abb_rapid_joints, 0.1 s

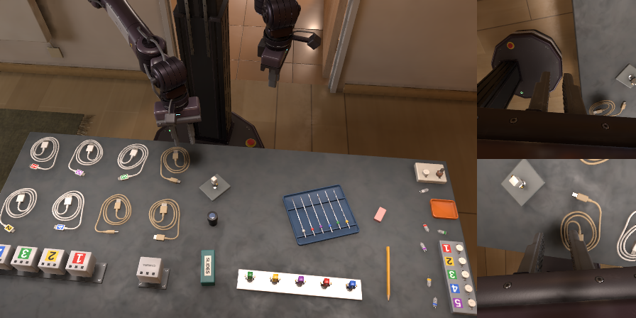R joints 6 -3 -45 82 -3 -78 30, 401 82 870, 15 11 -98, 31 -95 -6, 30. L joints -40 -8 12 137 13 -97 -127, 236 292 972, -1 0 -100, 99 -15 0, 16. Torso joints 902. Camera 1034 361 1749, -56 -12 -82, -20 98 -1
T_ROB_R: MoveAbsJ [6.1,-2.8,-44.9,82.0,-2.9,-77.8,30.2], vmax, fine, tool0;
T_ROB_R: g_MoveTo 30.2;
T_ROB_L: MoveAbsJ [-40.2,-8.5,12.1,137.1,13.3,-96.5,-126.7], vmax, fine, tool0;
T_ROB_L: g_MoveTo 15.5;
Set_torso [901.9];

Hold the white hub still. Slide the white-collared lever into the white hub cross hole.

T_ROB_R: MoveAbsJ [6.9,-3.0,-45.0,79.9,-5.0,-73.8,27.9], vmax, fine, tool0;
T_ROB_L: MoveAbsJ [-36.5,-7.6,13.2,132.9,10.5,-93.9,-135.8], vmax, fine, tool0;
